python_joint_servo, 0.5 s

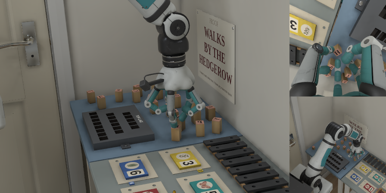R joints 5 38 101 0 41 -56, 602 -44 61, 0 0 -100, 63 78 0, 27, tips 0 -28 147, 26 -9 108, 11 14 146, -10 14 146, -26 -8 108. Torso joints 670. Camera 107 -1126 559, 33 88 -34, 93 -37 -6
arm.servo_j([0.083, 0.658, 1.765, -0.001, 0.717, -0.978])
arm.gripper.move(0.027)
arm.move_thumb(0.000, -0.028, 0.147)
arm.move_index(0.026, -0.009, 0.108)
arm.move_middle(0.011, 0.014, 0.146)
arm.move_ring(-0.010, 0.014, 0.146)
arm.move_little(-0.026, -0.008, 0.108)
torso.move(0.670)

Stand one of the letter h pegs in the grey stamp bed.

arm.servo_j([0.080, 0.708, 1.763, -0.001, 0.668, -0.975])
arm.move_thumb(0.000, -0.029, 0.147)
arm.move_middle(0.011, 0.015, 0.146)
arm.move_ring(-0.011, 0.015, 0.146)
arm.move_little(-0.026, -0.008, 0.109)
